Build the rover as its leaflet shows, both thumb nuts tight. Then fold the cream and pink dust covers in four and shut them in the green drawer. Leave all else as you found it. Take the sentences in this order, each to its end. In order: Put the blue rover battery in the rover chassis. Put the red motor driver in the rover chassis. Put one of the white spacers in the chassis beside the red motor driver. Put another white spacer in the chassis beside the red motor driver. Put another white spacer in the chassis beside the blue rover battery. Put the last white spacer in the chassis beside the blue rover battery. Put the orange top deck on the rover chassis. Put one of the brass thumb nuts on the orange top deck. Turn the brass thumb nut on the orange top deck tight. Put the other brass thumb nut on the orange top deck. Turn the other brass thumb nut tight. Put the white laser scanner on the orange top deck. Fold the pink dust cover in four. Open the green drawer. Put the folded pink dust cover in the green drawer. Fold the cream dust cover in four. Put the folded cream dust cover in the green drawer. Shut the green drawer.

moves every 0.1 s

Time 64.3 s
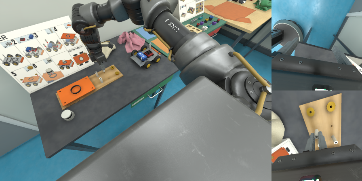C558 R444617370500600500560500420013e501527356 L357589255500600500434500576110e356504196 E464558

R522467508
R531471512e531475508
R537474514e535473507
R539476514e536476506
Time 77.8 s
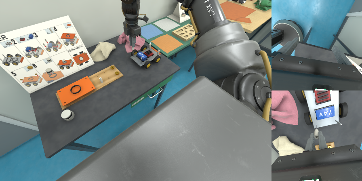C558 R491600403500600500560500420013e537515364 L357589255500600500434500576110e356504196 E464558

hold
hold
hold
R499502500
R499504500
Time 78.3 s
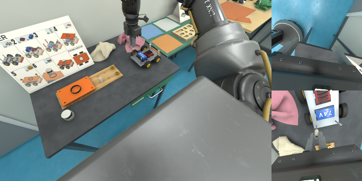C558 R492601403500600500560500420013e538515364 L357589255500600500434500576110e356504196 E464558

R500505500
R500506499
R500507499
R500507500
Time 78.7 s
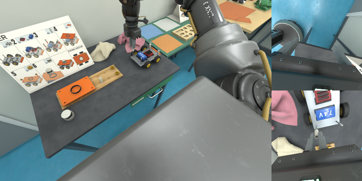C558 R492603403500600500560500420013e537517365 L357589255500600500434500576110e356504196 E464558

R500506501
R500506500
R500505500
R500504500
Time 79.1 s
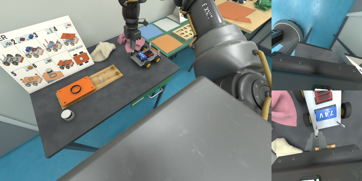C558 R492606403500600500560500420013e537518365 L357589255500600500434500576110e356504196 E464558

hold
hold
hold
R500504499
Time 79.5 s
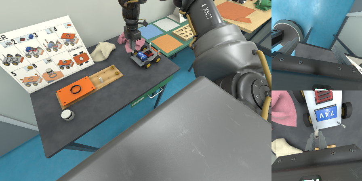C558 R491606403500600500560500420013e537518366 L357589255500600500434500576110e356504196 E464558

R500508499
R500513500
R500516500
R500517500
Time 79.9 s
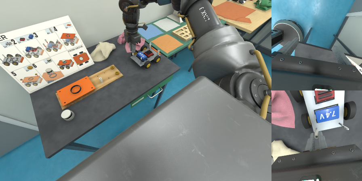C558 R491612403500600500560500420013e537521366 L357589255500600500434500576110e356504196 E464558

R500516500
R500513500
R500510500
R500506500
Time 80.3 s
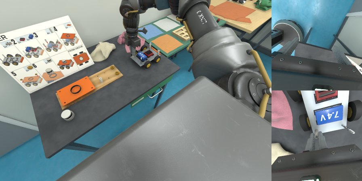C558 R491617403500600500560500420013e537525367 L357589255500600500434500576110e356504196 E464558

R500504500e501508502
hold
hold
hold
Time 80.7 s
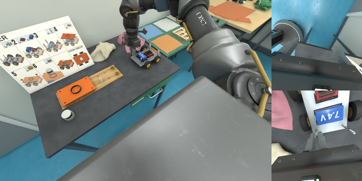C558 R491618403500600500560500420013e537527368 L357589255500600500434500576110e355504196 E464558

R500502500500500500517
hold
hold
hold
hold
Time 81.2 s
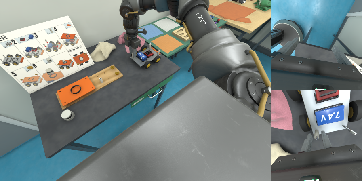C558 R491618403500600500560500420030e537527367 L357589255500600500434500576110e356504196 E464558

hold
hold
R501493500500500500503
R501484499500500500504
R499473498
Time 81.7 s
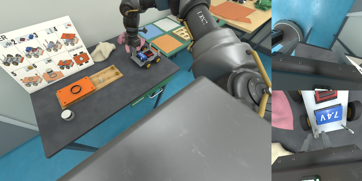C558 R492615403500600500560500420030e538525367 L357589255500600500434500576110e356504196 E464558

R497466496
R492470490
R486480481
R479490473
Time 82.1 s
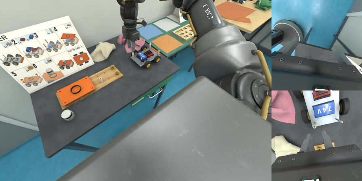C558 R488604399500600500560500420034e538519366 L357589255500600500434500576110e355504196 E464558

R475496468
R473500465e487493496
R473500464e483489494
R472500464e481491494
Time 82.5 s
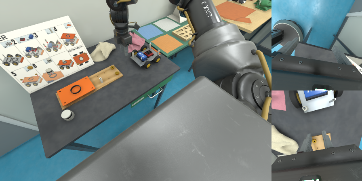C558 R478603385500600501560500420034e532516364 L357589255500600500434500576110e356504196 E464558

R473500464e481495495
R472500464e480498495
R472500465e478499494
R472502466e475502494
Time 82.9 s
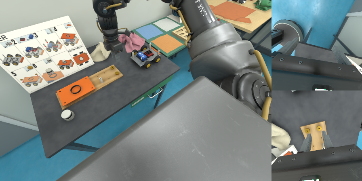C558 R468603372500600501560500420034e524514362 L357589255500600500434500576110e356504196 E464558

R471505468e473503493
R469509471e470506492
R468512474e469509491
R467515476e467511489
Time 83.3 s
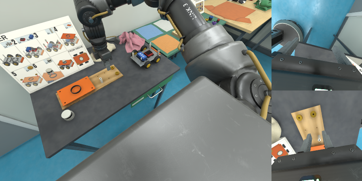C558 R454606358500600500560500420034e511517358 L357589255500600500434500576110e356504196 E464558

R470518478e468513489
R476522483e475516492
R484526488e482518495
R493526495
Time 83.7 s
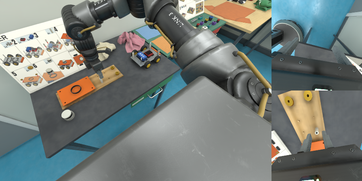C558 R444615351501600500560500420034e500523355 L357589255500600500434500576110e356504196 E464558

R498522498
R500517499
R500511500
R500506500
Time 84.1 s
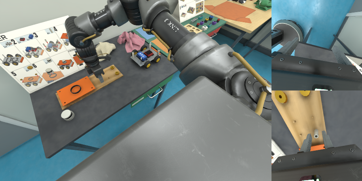C558 R443622350500600500560500420034e498528355 L357589255500600500434500576110e356504196 E464558

hold
hold
hold
R500499500500500500466
hold
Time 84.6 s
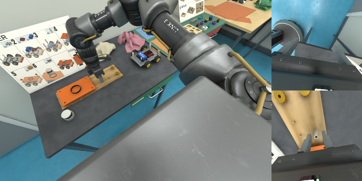C558 R443623350500600500560500420032e498528355 L357589255500600500434500576110e356504196 E464558

hold
hold
hold
hold
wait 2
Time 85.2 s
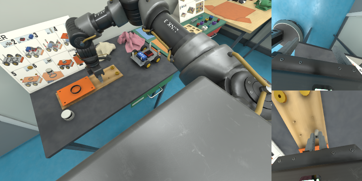C558 R443623350500600500560500420013e498528355 L357589255500600500434500576110e356504196 E464558

R500492500
R501483500
R505473502
R510468504
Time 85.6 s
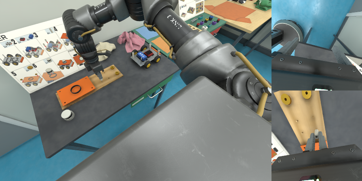C558 R444615351500600500561500420013e500524355 L357589255500600500434500576110e356504196 E464558

R518467510
R527471516
R532475519e534479509
R535476520e536479508
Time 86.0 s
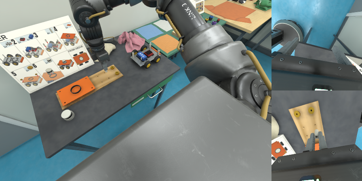C558 R453604356500600500560500420013e511516358 L357589255500600500434500576110e356504196 E464558

R536478520e536475504
R536481521e536478503
R537488521e536486504
R540494521
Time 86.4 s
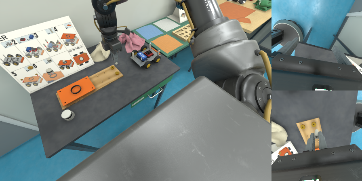C558 R470597366500600500561500420013e526508360 L357589255500600500434500576110e356504196 E464558

R542497521
R541498522
R541498522
R540499521
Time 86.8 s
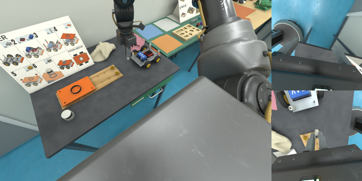C558 R487596375500600500561500420013e542508362 L357589255500600500434500576110e356504196 E464558

R540499520e535500500
R538500520e532500499
R532503518e526503499
R525506515e519505500
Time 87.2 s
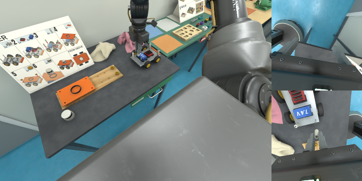C558 R502597383500600500561500420013e556509362 L357589255500600500434500576110e355504196 E464558

R516506510
R509504506
R504503503
hold
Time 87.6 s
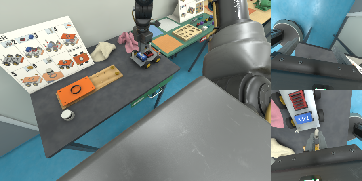C558 R505598385500600500561500420013e559510362 L357589255500600500434500576110e356504196 E464558

hold
hold
R500502500
R499504500
R499506500
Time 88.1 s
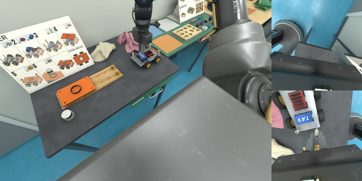C558 R505599385500600500561500420013e559511363 L357589255500600500434500576110e356504196 E464558

R500506500
R500507500
R500507499
R500507499
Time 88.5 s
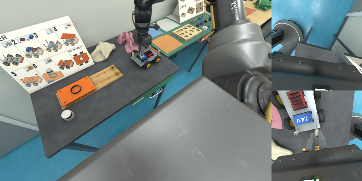C558 R505602385500600500560500420013e558512363 L357589255500600500434500576110e356504196 E464558

R500506500
R500505500
R500504500
hold
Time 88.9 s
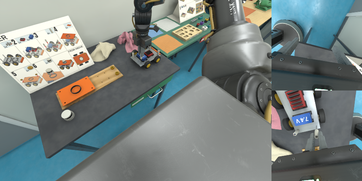C558 R505604385500600500560500420013e558514364 L357589255500600500434500576110e356504196 E464558

hold
hold
R500503500
R500508500
R500512500
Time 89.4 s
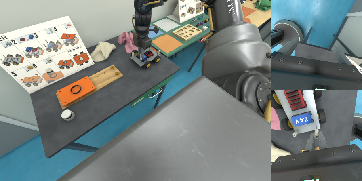C558 R505606385500600500560500420013e558515364 L357589255500600500434500576110e356504196 E464558

R500514500
R501518500
R502524501
R501524502
